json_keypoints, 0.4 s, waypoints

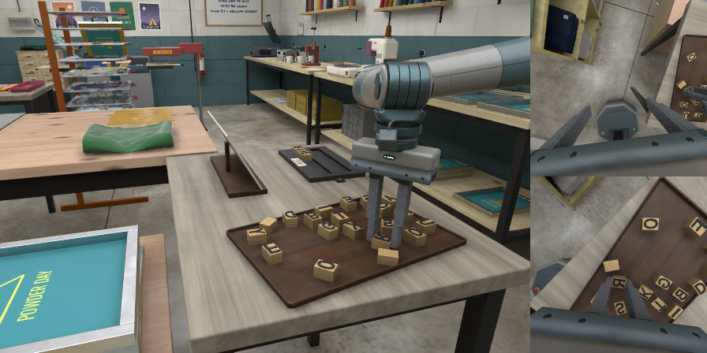R 517 -403 28, 0 0 -100, 25 -97 0, 31. L 565 -98 219, 0 0 -100, 0 -100 0, 128. Base. Camera 1047 -86 361, -59 -72 -35, -77 64 -1
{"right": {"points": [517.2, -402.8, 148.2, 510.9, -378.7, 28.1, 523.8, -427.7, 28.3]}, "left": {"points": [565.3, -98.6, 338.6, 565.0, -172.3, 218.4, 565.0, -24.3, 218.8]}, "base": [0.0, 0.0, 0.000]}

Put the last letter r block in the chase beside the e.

{"right": {"points": [511.9, -412.2, 183.1, 509.9, -402.3, 63.1, 514.2, -422.7, 63.2]}, "left": {"points": [565.0, -98.6, 338.7, 564.8, -172.3, 218.6, 564.9, -24.3, 218.9]}}
